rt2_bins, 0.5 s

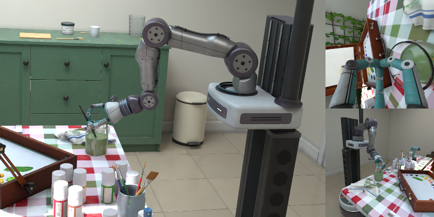R 546 -117 865, 88 -21 -43, -35 35 -87, 3, tips 0 -6 112, 6 3 112, -10 6 111. Camera 746 1566 1483, -25 -92 -31, -97 24 8

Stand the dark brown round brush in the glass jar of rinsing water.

0 128 129 127 128 128 128 244 128 122 129 134 131 129 124 130 129
